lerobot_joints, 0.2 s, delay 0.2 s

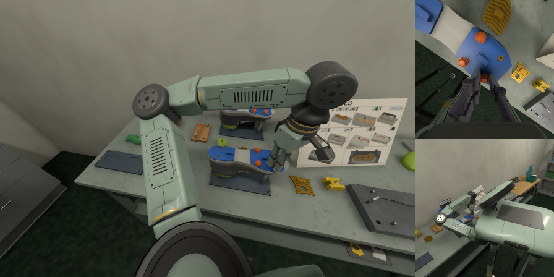R joints -13 106 64 123 62 102 48, 435 -281 994, 0 0 -100, 26 -96 0, 17. Torso joints 619. Base. Head -12 45. Camera 235 -17 1351, 69 -15 -71, -21 -98 0
{"j1.pos": -12.6, "j2.pos": 105.8, "j3.pos": 64.1, "j4.pos": 123.1, "j5.pos": 62.1, "j6.pos": 101.8, "j7.pos": 47.6, "grip.pos": 14, "t1.pos": 618.6, "forward.pos": 0.0, "left.pos": 0.0, "turn_left.pos": 0.0, "pan.pos": -11.9, "tilt.pos": 44.9}

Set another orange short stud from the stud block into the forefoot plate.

{"j1.pos": -12.2, "j2.pos": 105.2, "j3.pos": 63.4, "j4.pos": 123.1, "j5.pos": 62.2, "j6.pos": 102.7, "j7.pos": 82.6, "grip.pos": 0, "t1.pos": 617.9, "forward.pos": 0.1, "left.pos": 0.1, "turn_left.pos": 0.0, "pan.pos": -12.1, "tilt.pos": 44.9}
